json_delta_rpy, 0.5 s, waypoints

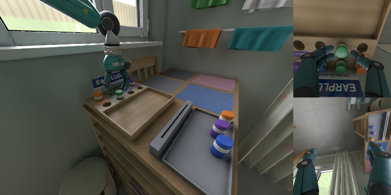R 428 -270 465, 0 0 -100, 0 100 0, 126, tips 0 -75 146, 12 74 147, -12 74 147. L 357 437 79, 0 1 -100, -99 -11 0, 41, tips 0 30 145, 12 -29 147, -12 -28 146. Base. Head 46 31. Camera 171 64 279, 59 61 -52, 72 -70 0

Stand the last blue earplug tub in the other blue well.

{"right": {"position": {"x": 0.2, "y": 0.2, "z": -0.1}}, "left": {"position": {"x": 9.9, "y": -65.2, "z": 31.3}, "rotation": {"roll": 0.0, "pitch": -0.3, "yaw": 11.6}, "grip": 0.34, "thumb": {"thumb_x": 0.0, "thumb_y": 0.4, "thumb_z": -0.2}, "index": {"index_x": 0.0, "index_y": -0.5, "index_z": 0.0}, "middle": {"middle_x": 0.0, "middle_y": -0.6, "middle_z": -0.2}}, "base": {"forward": -0.1, "left": 0.1, "turn_left": 0.0}}
